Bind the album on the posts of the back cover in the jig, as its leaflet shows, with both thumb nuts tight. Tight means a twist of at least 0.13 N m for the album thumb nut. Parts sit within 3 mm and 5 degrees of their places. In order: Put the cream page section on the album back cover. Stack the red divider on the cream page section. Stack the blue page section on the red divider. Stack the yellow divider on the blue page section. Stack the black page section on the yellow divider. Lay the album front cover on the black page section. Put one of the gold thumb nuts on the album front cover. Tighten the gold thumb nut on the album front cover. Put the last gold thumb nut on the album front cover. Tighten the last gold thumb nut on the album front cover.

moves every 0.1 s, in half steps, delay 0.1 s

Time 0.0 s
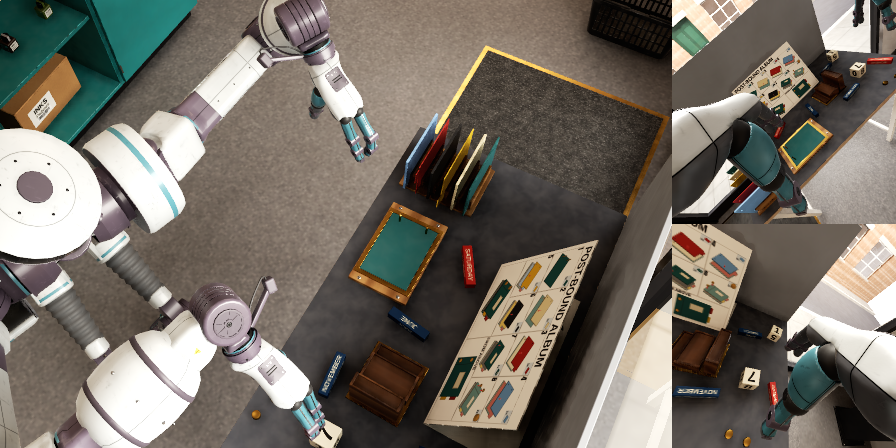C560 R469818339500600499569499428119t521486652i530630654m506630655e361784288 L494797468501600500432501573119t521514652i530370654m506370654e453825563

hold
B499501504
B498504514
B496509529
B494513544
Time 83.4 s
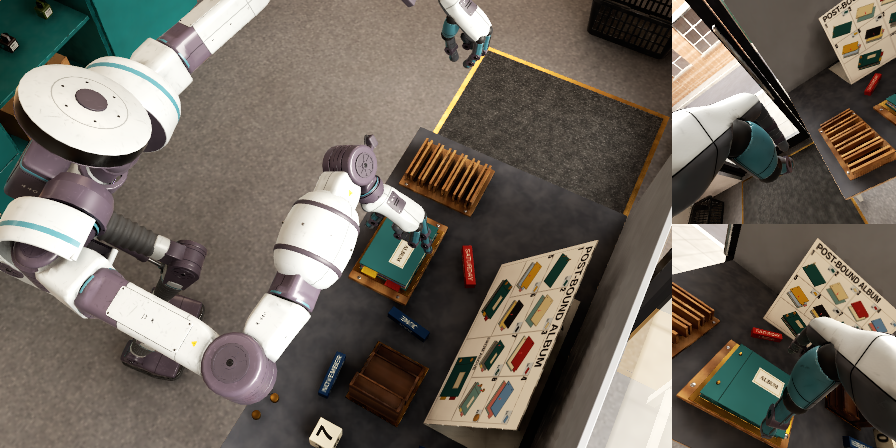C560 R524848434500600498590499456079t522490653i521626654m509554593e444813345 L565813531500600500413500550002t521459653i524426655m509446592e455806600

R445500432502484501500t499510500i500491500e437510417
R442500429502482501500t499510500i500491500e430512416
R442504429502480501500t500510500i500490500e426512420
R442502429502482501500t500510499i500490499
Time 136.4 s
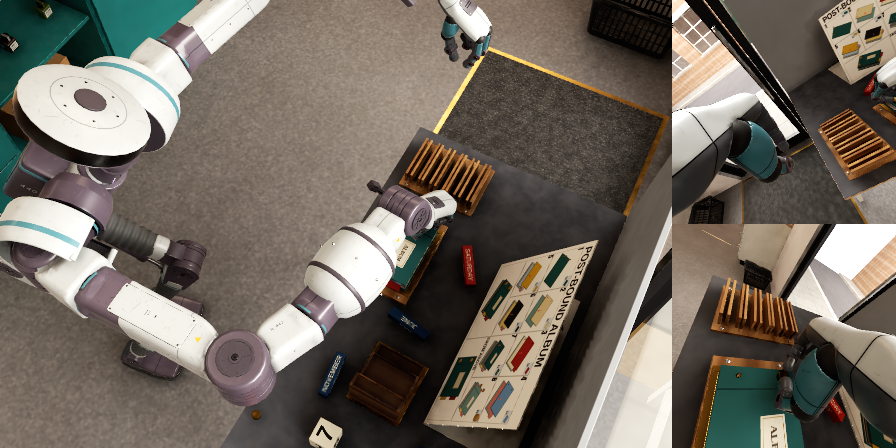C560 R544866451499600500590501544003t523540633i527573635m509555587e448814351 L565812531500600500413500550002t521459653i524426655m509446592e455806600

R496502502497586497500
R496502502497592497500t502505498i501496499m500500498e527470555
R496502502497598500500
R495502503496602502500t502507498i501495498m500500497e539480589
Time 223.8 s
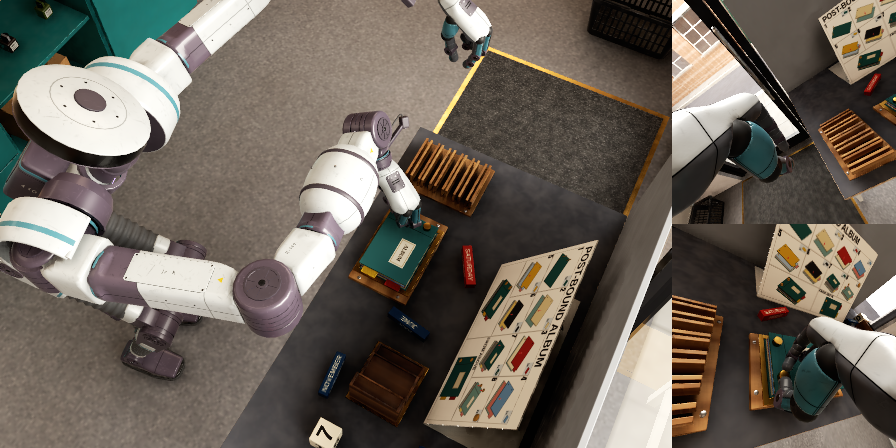C560 R528866459500600501536501407004t524540633i527572636m509556579e461798390 L565812531500600500413500550002t521459653i524426655m509446592e455805600

R499498504499604502500e513488593 Le505510497
R499498504499578502500e507486572
R499498504497538500500
hold
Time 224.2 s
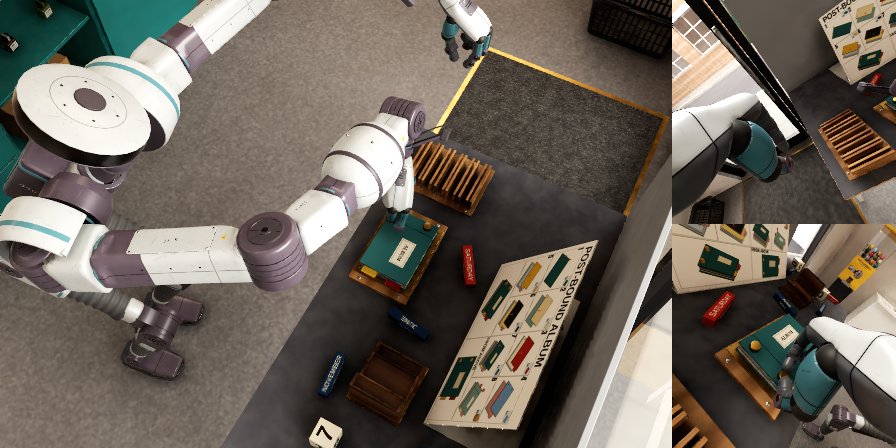C560 R528866460501600500475501403004t524540633i527572636m509556579e462795403 L565813531500600500413500550002t521459653i524426655m509446592e456806600

hold
hold
R500498500499490502500t501506498i501493496
R500500500499480502500t500502499i500498499e499506486
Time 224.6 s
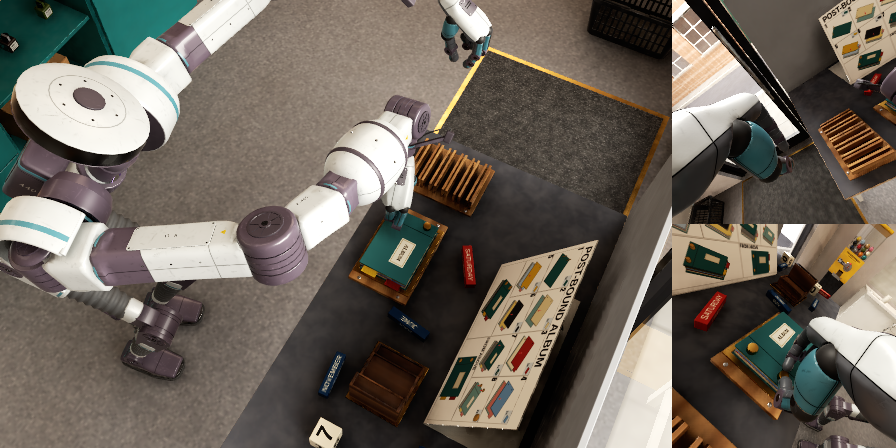C560 R527866460500600500474500403003t524540633i527572636m509556579e462795403 L565813531500600500413500550002t521459653i524426655m509446592e456806600

R500500500500470500500t500499500i500501500
R501500498502458501500e497508463
R501498498500430500500t499498500i500501500e488478450
R503502497501404498500t500498500i500501500e477448435
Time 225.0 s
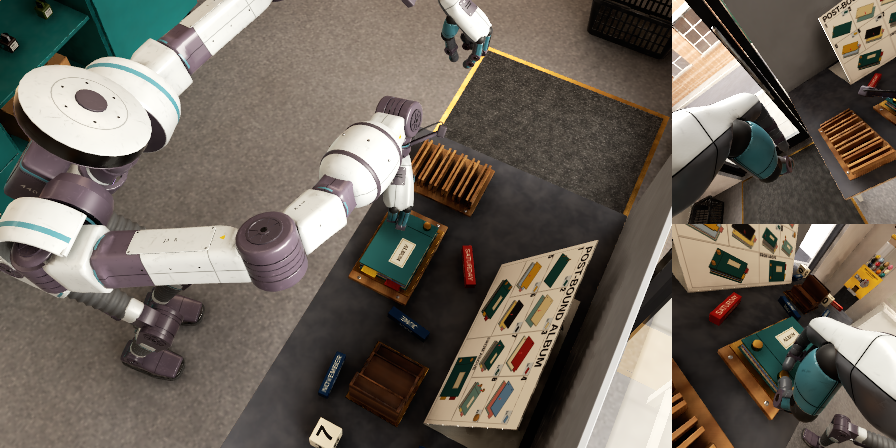C560 R528866460499600500500500400005t524540633i527573636m509556579e461795396 L565812531500600500413500550002t521459653i524426655m509446592e456807600

R501500496501390498500t500496500i500504500
R501498496502386501500i500505500
R503500497503386500500t500499500i499505499m500499504
R505500497503388500500t500501500i499502499m500500507
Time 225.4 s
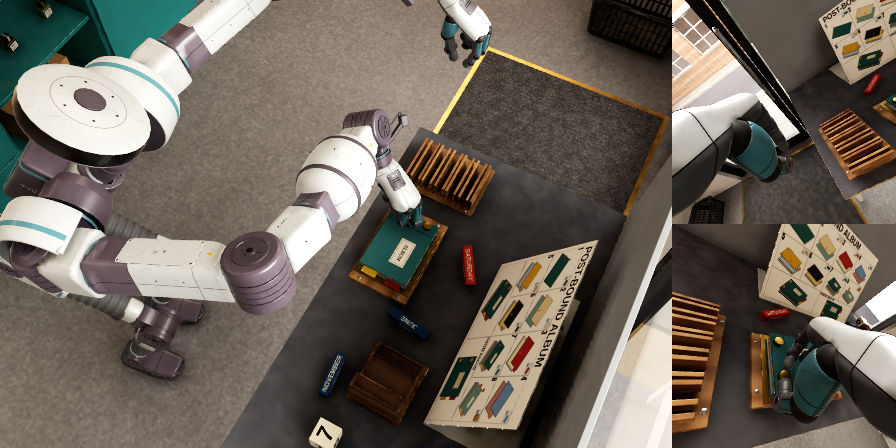C560 R528866459499600499571500429010t524536633i527578636m509556579e455788377 L565812531500600500413500550002t521459653i524426655m509446592e456807600

R505502497503390500500m500500507e459516385
R504500498503392500500m500500507
R503498500506400500500m500499506e465532412
R503500500506410500500m500499505
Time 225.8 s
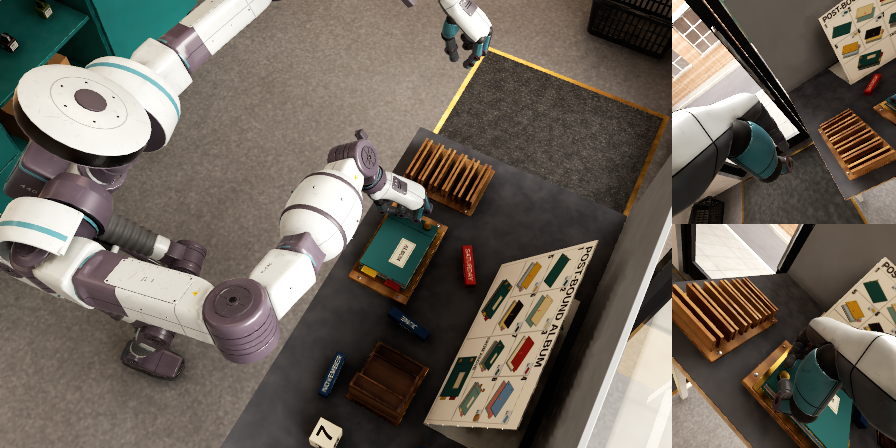C560 R529866459500600497600500500010t524537633i526579635m509555589e448793358 L565813531500600500413500550002t521459653i524426655m509446592e456807600

R504502501506418500500e479536448
R504502501504424501500
R504500501504430501500
R503500500504432501500e499550480
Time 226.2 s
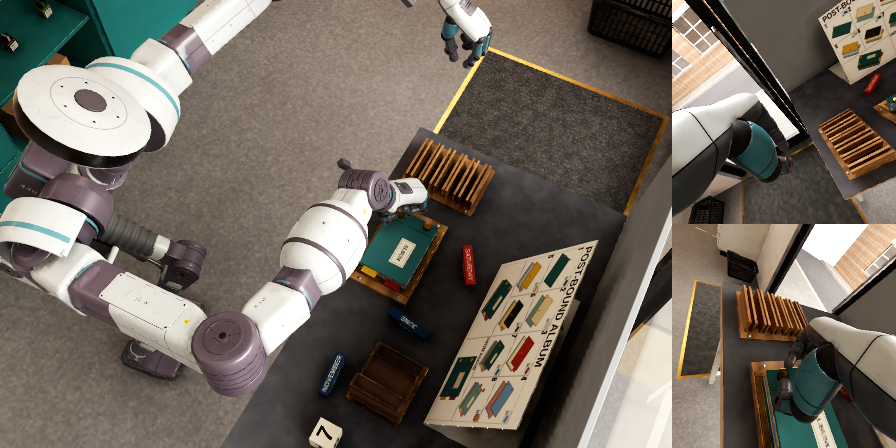C560 R529866460500600498584501554009t524537633i526579635m509554592e445800350 L565813531500600500413500550002t521459653i524426655m509446592e456807600

R502500501503430503500e510568495
R502500504503430503500e516604503
R502504504503430503500e524626521
R500506503502424504500e530632545
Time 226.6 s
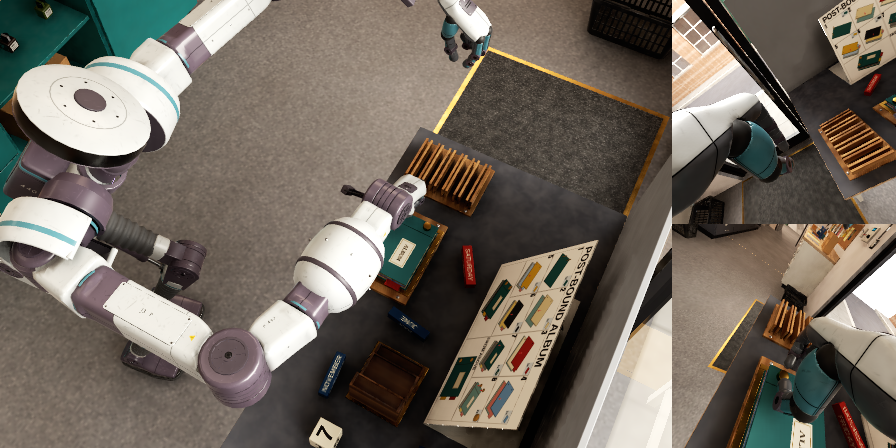C560 R529866460501600499548500588009t524537633i526579635m509554592e448819350 L565812531500600500413500550002t521459653i524426655m509446592e456807600

R499502504500414503500e539630578
R498504506500418503500e538608591
R499502504502448504500
hold
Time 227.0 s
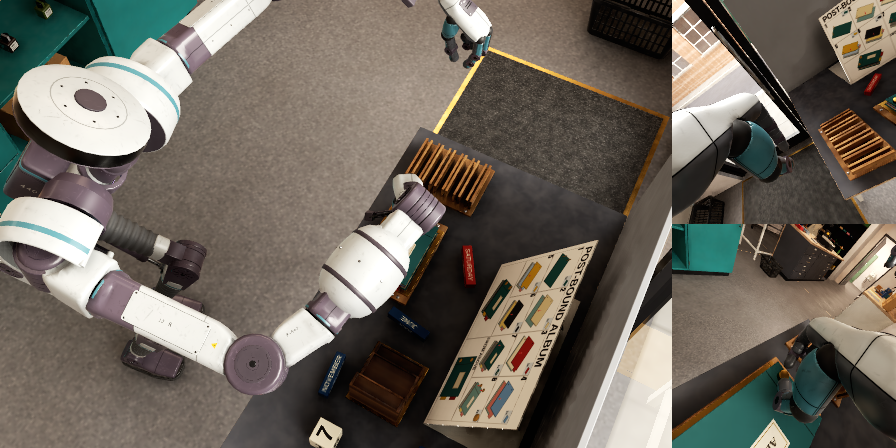C560 R530866461501600501495499600009t524537633i526579635m509554592e454839364 L565813531500600500413500550002t521459653i524426655m509446592e456807600

hold
hold
R499502502
hold
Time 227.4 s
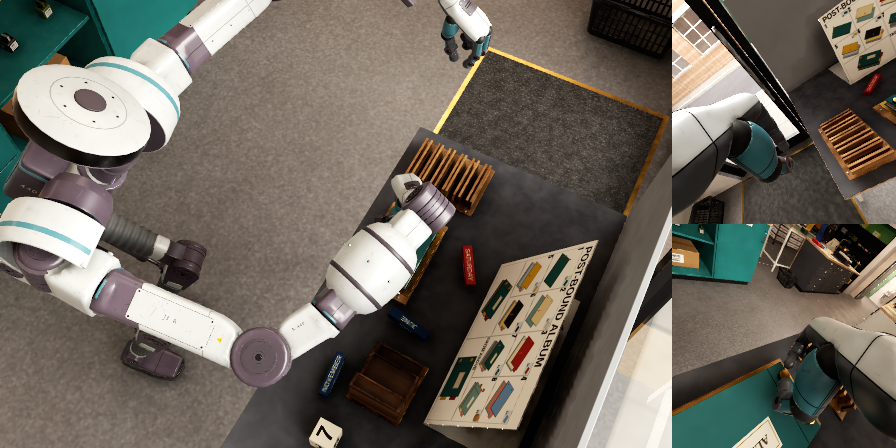C560 R529866460500600500491500600009t524537633i526579635m509554592e454839365 L565812531500600500413500550002t521459653i524426655m509446592e456807600

hold
hold
R500500500498504499500i500499500
R500500503498506499500t500504500i501496500
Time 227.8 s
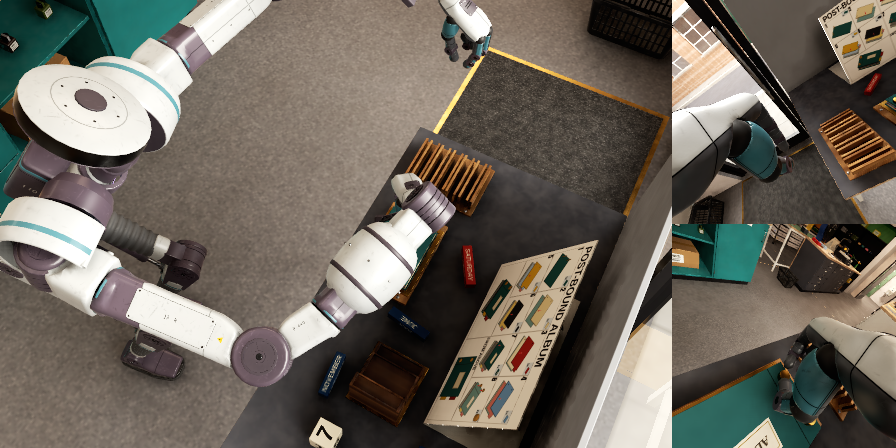C560 R529866461500600500492500600009t524537633i526579635m509554592e454839365 L565813531500600500413500550002t521459653i524426655m509446592e456807600

R502500501500508500500i501495500
R502500501500510500500t500500501i501495500
R500502500500518500500t500498500i500495500
R500502500500528500500t500498500i500495500
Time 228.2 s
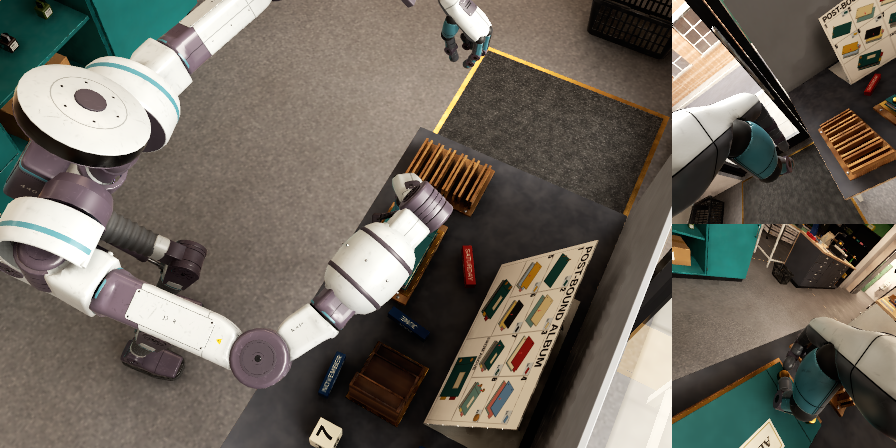C560 R530866461500600500499500600005t524538633i527574635m509554592e454839363 L565813531500600500413500550002t521459653i524426655m509446592e456807600

R501502496500552500500i500495500
R501500496500576500500t500503499i500499499
R500500494498586499500t501505498i501499498m500500498
R500502494500586497500m500500496e477494459
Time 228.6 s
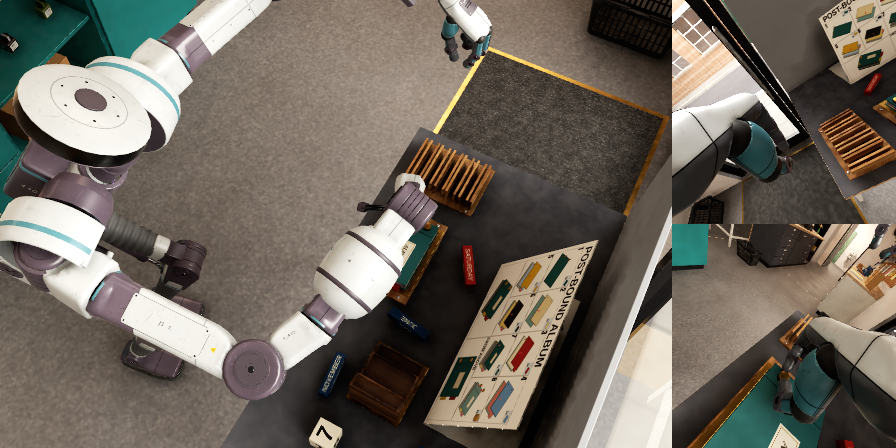C560 R530866461499600499539501592005t524537633i527571635m509554592e449837354 L565813531500600500413500550002t521459653i524426655m509446592e456807600

R498502496500586497500t501505500i501496499
R498500496500588497500t501504500m500500497
R497500497500588497500i500494498m500500497
R497502497498590499500t501504499
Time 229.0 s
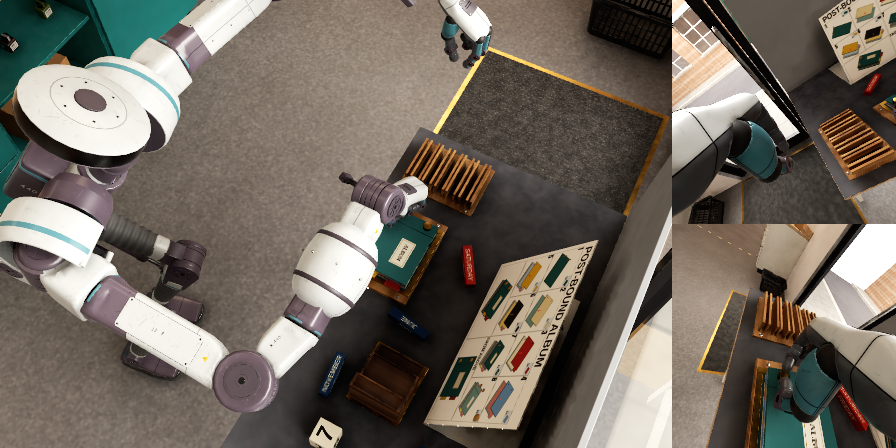C560 R529866460499600500585501552003t524539633i527572636m509554588e448835351 L565813531500600500413500550002t521459653i524426655m509446592e456807600

R496502499498594499500m500500498
R496502499497600497500e533484557
R494502500496602499500
R493502502497604500500e542456583
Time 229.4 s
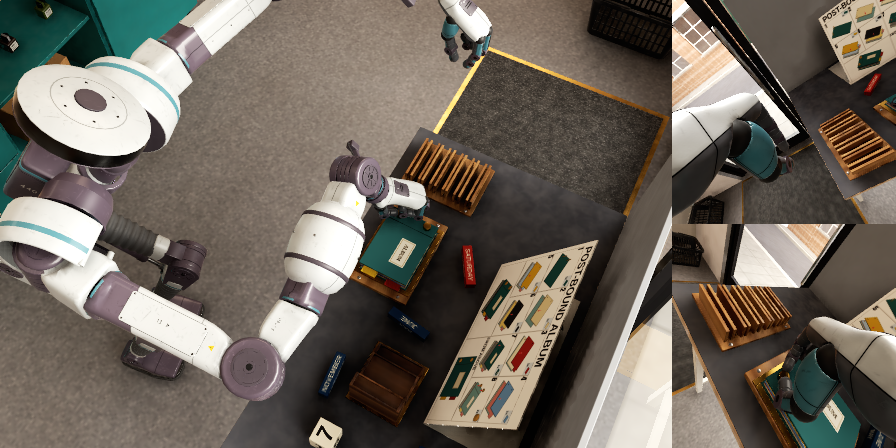C560 R529866459500600501599500487003t524539633i527572636m509554585e454833362 L565813531500600500413500550002t521459653i524426655m509446592e456807600

R495502503496604502500t501505498i501493497m500500498e541406588
R495502503494604500500e534370592
R496500505494602500500e526364604
R496500505496602502500t501506498i502492496m500501498e518374613
